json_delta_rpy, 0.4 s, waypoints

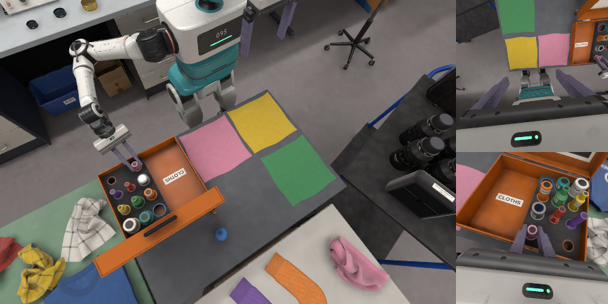R 297 -527 912, 64 8 -76, 13 -99 0, 27. L 373 -9 1338, 0 0 -100, 0 -100 0, 128. Base. Camera 758 -439 1849, -29 26 -92, 58 81 5

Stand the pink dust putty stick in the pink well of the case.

{"right": {"position": {"x": -0.1, "y": 0.2, "z": -1.3}, "rotation": {"roll": 0.0, "pitch": 0.1, "yaw": 0.0}, "grip": 0.33}, "left": {"position": {"x": 0.2, "y": -0.3, "z": 0.0}}, "base": {"forward": 0.1, "left": 0.0, "turn_left": 0.0}}
